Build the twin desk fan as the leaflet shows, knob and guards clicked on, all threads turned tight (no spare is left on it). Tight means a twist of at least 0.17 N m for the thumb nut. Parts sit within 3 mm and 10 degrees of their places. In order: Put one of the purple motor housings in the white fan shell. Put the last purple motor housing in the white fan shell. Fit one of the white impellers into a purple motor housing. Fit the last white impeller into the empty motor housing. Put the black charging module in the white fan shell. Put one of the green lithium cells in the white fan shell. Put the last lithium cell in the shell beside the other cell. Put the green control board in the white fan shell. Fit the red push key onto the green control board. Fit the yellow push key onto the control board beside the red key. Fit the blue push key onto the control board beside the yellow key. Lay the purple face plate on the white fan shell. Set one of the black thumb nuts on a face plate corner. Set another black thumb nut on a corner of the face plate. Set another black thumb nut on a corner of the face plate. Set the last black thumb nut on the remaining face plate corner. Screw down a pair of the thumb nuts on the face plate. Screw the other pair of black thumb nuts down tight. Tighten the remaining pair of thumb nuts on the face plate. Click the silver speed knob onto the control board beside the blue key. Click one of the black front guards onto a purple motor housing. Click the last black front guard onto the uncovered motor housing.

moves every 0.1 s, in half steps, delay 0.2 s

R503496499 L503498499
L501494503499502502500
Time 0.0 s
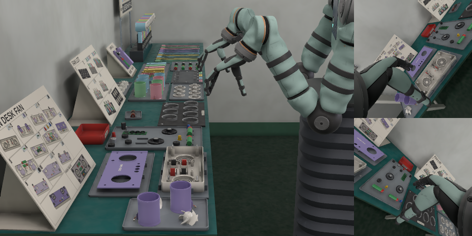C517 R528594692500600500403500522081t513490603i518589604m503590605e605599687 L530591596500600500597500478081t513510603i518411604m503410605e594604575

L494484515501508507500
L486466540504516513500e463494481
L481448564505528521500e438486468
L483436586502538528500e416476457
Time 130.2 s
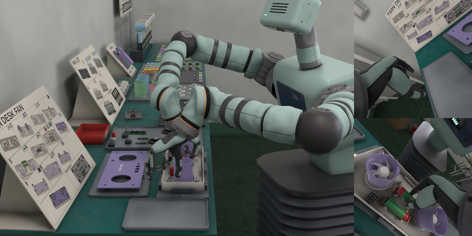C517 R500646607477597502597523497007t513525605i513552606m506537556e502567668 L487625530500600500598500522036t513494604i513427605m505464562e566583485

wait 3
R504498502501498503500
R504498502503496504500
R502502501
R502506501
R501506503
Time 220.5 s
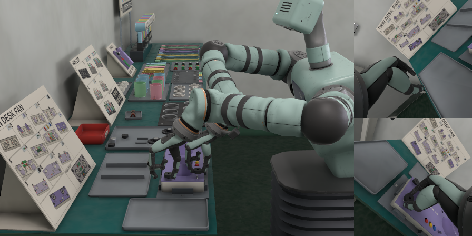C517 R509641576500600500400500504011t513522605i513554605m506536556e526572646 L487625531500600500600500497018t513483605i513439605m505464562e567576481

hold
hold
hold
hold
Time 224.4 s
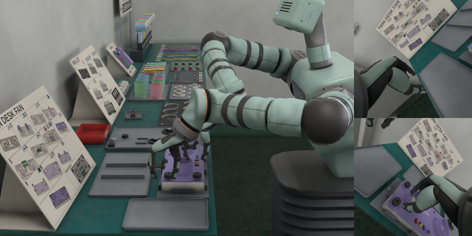C517 R506631581499600500400499505019t513518605i513561605m506537562e526565654 L487625531500600500600500497018t513483605i513439605m505464562e567576481

R445498607501508498500
R444496609500510500500
R445496607502510501500
R445498607502510501500
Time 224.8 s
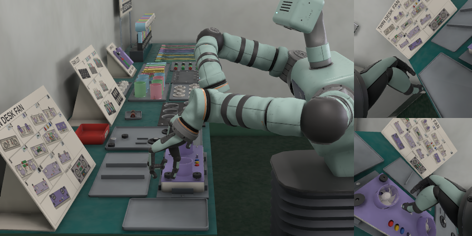C517 R495630600500600500401500510020t513517605i513562605m506537562e524565670 L487625531500600500600500497018t513483605i513439605m505464562e567576481

R444502606500510500500
R444508606500510500500
R444516609500510500500
R445522607502510501500
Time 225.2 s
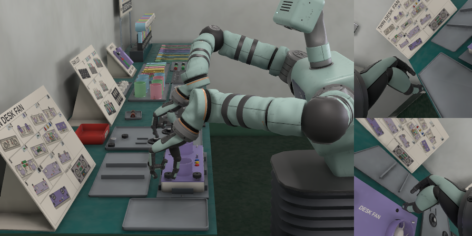C517 R481631626500600500402500519020t513517605i513562605m506537562e528567693 L487625531500600500600500497018t513483605i513439605m505464562e567576481

R445524607502510501500
R445526607500510500500
R445526607499508502500
R444524606501508503500
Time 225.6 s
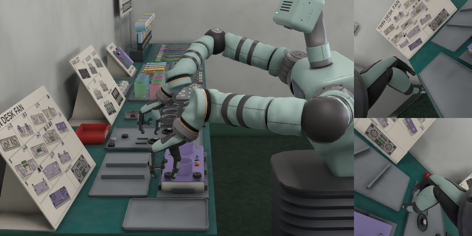C517 R469636650501600500403500526020t513517605i513562605m506537562e533572705 L487625531500600500600500497018t513483605i513439605m505464562e567576481

R444524606501510503500
R444524606499510502500
R448524601500508500500
R454524591501508503500
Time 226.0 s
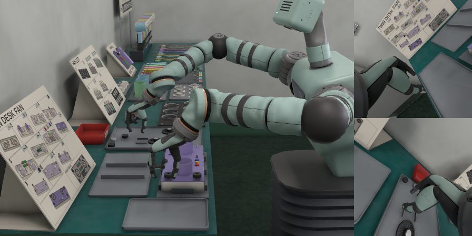C517 R458642670500600500405500532020t513517605i513562605m506537562e535577710 L487625531500600500600500497018t513483605i513439605m505464562e567576481

R466520566501506503500
R480512539501504503500
R492504516
hold
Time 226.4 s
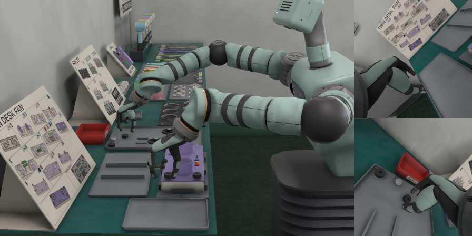C517 R448648690500600500407500537020t513517605i513562605m506537562e535583712 L487625531500600500600500497018t513483605i513439605m505464562e567576481

R502496501500500500500
hold
hold
R503496499
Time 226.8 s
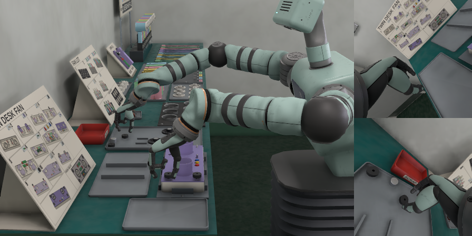C517 R446649692500600500407500538020t513517605i513562605m506537562e535584712 L487625531500600500600500497018t513483605i513439605m505464562e567576481

hold
R504496497
hold
hold
hold
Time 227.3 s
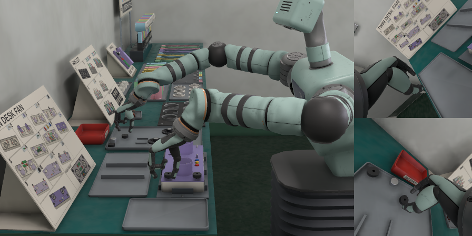C517 R446649692500600500407500538020t513517605i513562605m506537562e535584712 L487625531500600500600500497018t513483605i513439605m505464562e567576481

R504498500
R505500498
R505508498
R503518499
R502520501
R502516501
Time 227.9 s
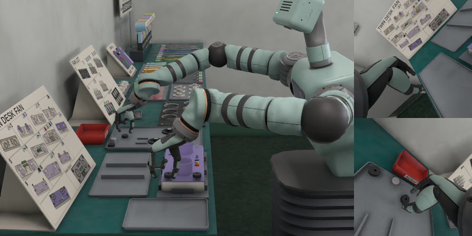C517 R447650691500600500407500538020t513517605i513562605m506537562e535584712 L487625531500600500600500497018t513483605i513439605m505464562e567576481

hold
R504500500
hold
Rt500506500i500494500
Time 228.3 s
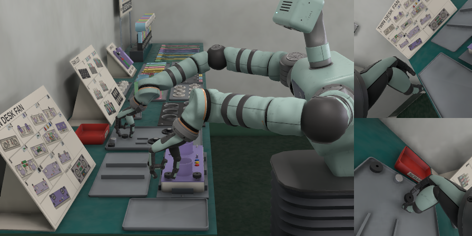C517 R447654691500600500407500538020t513517605i513562605m506537562e534586711 L487625531500600500600500497018t513483605i513439605m505464562e567576481

hold
Rt500506500i500494500
Rt500505500i500494500
Rt500501499i500498499
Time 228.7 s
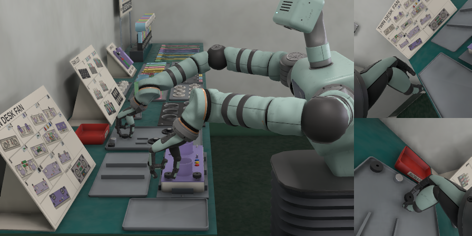C517 R447654691500600500407500538014t513521605i513558606m506537562e534586711 L487625531500600500600500497018t513483605i513439605m505464562e567576481

Rt500505498i501494498m500500499
Rm500500497
Rt500506499
Rm500500497
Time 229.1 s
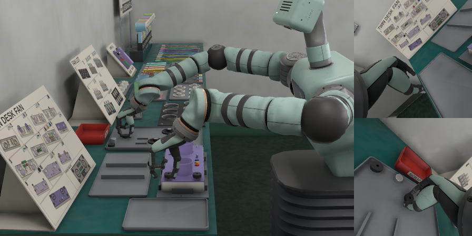C517 R447654691500600500407500538011t513522604i513555605m506537561e534586711 L487625531500600500600500497018t513483605i513439605m505464562e567576481

Rm500500497
hold
hold
R502496501
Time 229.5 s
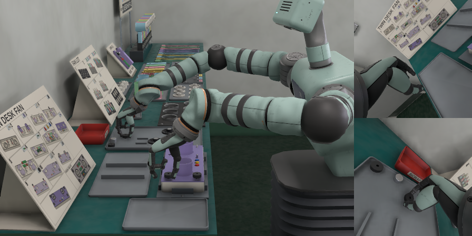C517 R447654691500600500407500538011t513523604i513555605m506537558e534586711 L487625531500600500600500497018t513483605i513439605m505464562e567576481

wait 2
R502480501
R504460500
R515436492
R530422481500502500500
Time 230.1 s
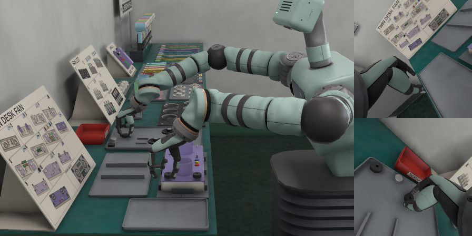C517 R447652691500600500407500538011t513523604i513555605m506537557e534585712 L487625531500600500600500497018t513483605i513439605m505464562e567576481

R554434460
R577456441
R591476427e516478513
R598490422
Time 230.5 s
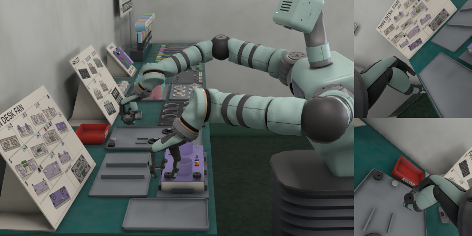C517 R455638685499600500408499538011t513523604i513555605m506537557e540574716 L487625531500600500600500497018t513483605i513439605m505464562e567576481

R601498421
R601500421
R603500422
R603498422
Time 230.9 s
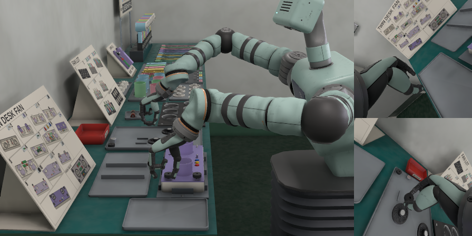C517 R476636668499600500408499538011t513523604i513555605m506537557e541570716 L487625531500600500600500497018t513483605i513439605m505464562e567576481

R601498421
R598500422
R589504431
R576508444
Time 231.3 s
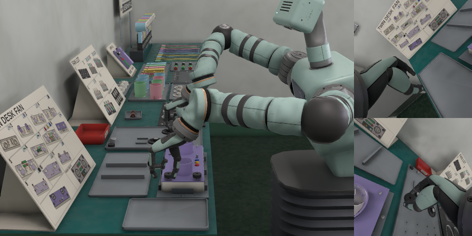C517 R495636653499600500408499538011t513523604i513555605m506537557e538567711 L487625531500600500600500497018t513483605i513439605m505464562e567576481

R550518463
R527524482499498497500
R511516497
hold
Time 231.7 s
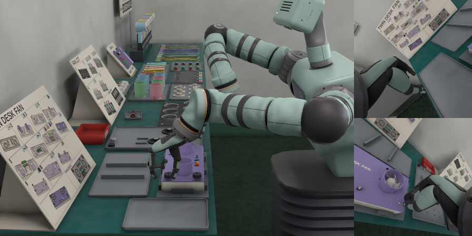C517 R510638640499600500408499538011t513523604i513555605m506537557e532566700 L487625531500600500600500497018t513483605i513439605m505464562e567576481

hold
hold
hold
hold
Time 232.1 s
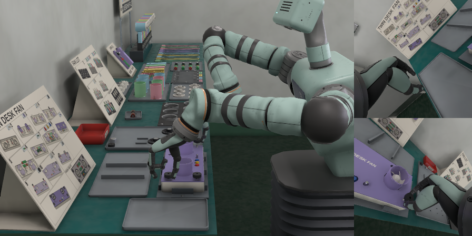C517 R511641639500600500407500538011t513523604i513555605m506537557e531568699 L487625531500600500600500497018t513483605i513439605m505464562e567576481

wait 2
R500498500
R500500500498500499500
R499508502
R501512503
R502512501
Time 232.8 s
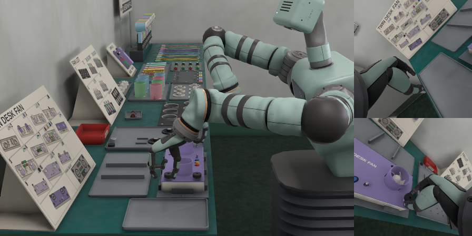C517 R511641639501600499407501538011t513523604i513555605m506537557e531569699 L487625531500600500600500497018t513483605i513439605m505464562e567576481

R502508501
R502504501
hold
Rt501506499m500500499
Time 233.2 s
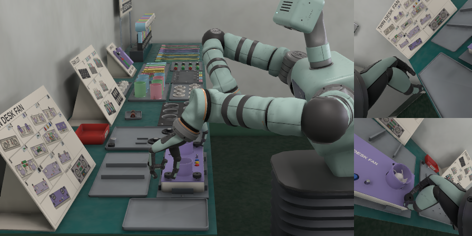C517 R511644639501600499407501538011t513523605i513555605m506537557e530570699 L487625531500600500600500497018t513483605i513439605m505464562e567576481

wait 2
Rt501503499i500498499
Rt499500500i500499500m500500501
Rt500499500i500501500
Rt500498500i500502500
Rt500498500i500502500
Rt500497500i500503500
Rt500497500
Rt500498500i500502500m500500503
Ri500502500m500500504
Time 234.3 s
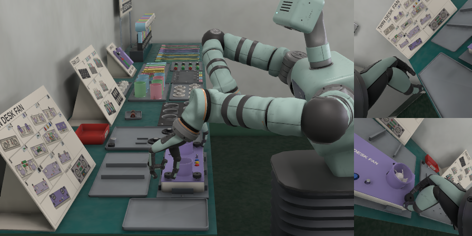C517 R511644639501600499407501538015t513520605i513558605m506537557e530570699 L487625531500600500600500497018t513483605i513439605m505464562e567576481

Rm499500504
hold
Rm500500502
hold
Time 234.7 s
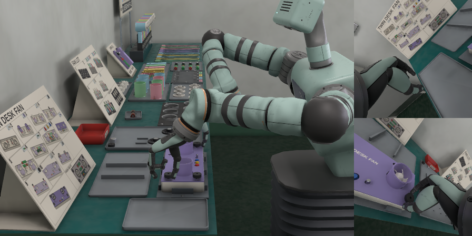C517 R511644639501600499407501538018t512518605i513561605m505537562e530570699 L487625531500600500600500497018t513483605i513439605m505464562e567576481

hold
R501482503
R501466503
R498458504
R490460506500502500500
R465480516500508500500
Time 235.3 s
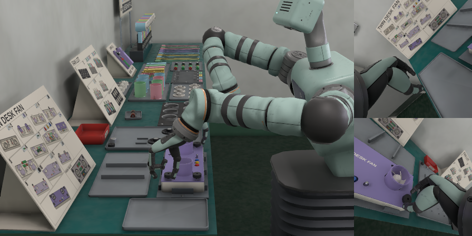C517 R510641639501600499407501538018t512518605i513561605m506537562e531568700 L487625531500600500600500497018t513483605i513439605m505464562e567576481

R438500524500514500500t500499500i500501500
R413512534500518500500
R396516541499522502500
R390518545501524503500
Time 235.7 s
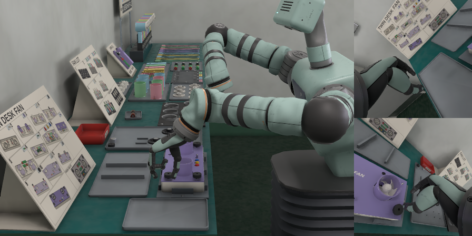C517 R500637643501600499410501544019t512518605i513561605m506537562e533567702 L487625531500600500600500497018t513483605i513439605m505464562e567576481

R390518545501524503500
R390516545501522503500
R388516544501522503500
R388518544501524503500
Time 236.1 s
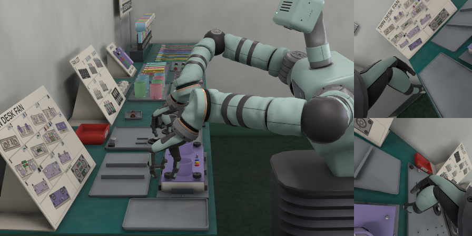C517 R479641651501600499418502558020t512517605i513562605m506537562e530572701 L487625531500600500600500497018t513483605i513439605m505464562e567576481

R390518545501524503500
R393516542500522504500
R402516538502518505500
R431514530503514504500
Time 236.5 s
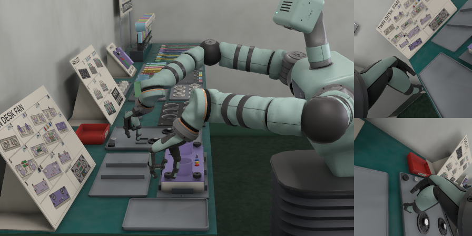C517 R454645661502600499430502571020t512517605i513562605m506537562e525580692 L487625531500600500600500497018t513483605i513439605m505464562e567576481

R460508518502510505500
R484502510
R498498504501500503500
hold
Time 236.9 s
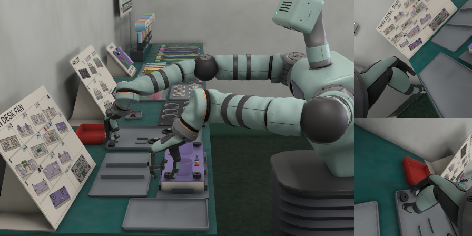C517 R437649667501600500439501579020t512517605i513562605m506537562e521590676 L487625531500600500600500497018t513483605i513439605m505464562e567576481

hold
hold
hold
hold
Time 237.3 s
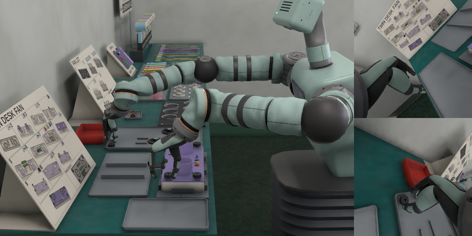C517 R437649667500600500439500579020t512517605i513562605m506537562e521590676 L487625531500600500600500497018t513483605i513439605m505464562e567576481

R505498503
hold
hold
hold
R505498503
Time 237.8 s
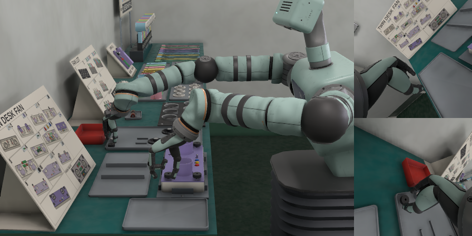C517 R437649667500600500439500579020t512517605i513562605m506537562e521590676 L487625531500600500600500497018t513483605i513439605m505464562e567576481

R507500504
R507508504
R505516503
R506518501
R504514500
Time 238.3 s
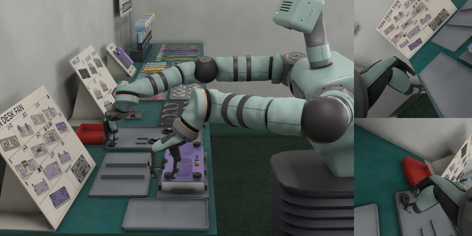C517 R437652668500600500439500579020t512517605i513562605m506537562e521591676 L487625531500600500600500497018t513483605i513439605m505464562e567576481

R504506502
Rt501499500
hold
Rt501502500i500498500
